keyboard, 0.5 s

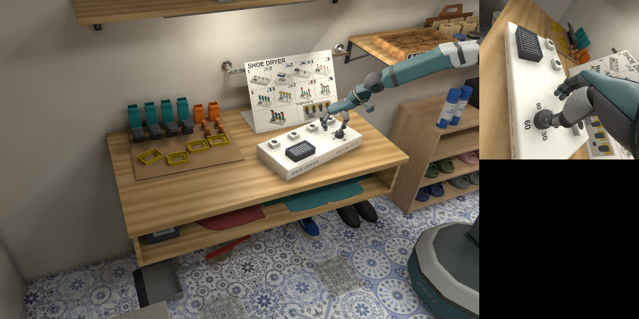R 386 854 1292, -1 100 2, -98 -1 20, 45, tips 15 17 125, 24 77 125, 7 76 125. Base. Camera 1751, 1 62 78, 100 -1 0

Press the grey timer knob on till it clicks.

> d2 f28 s1 k1 e1 x1 thumb -1 0 -1
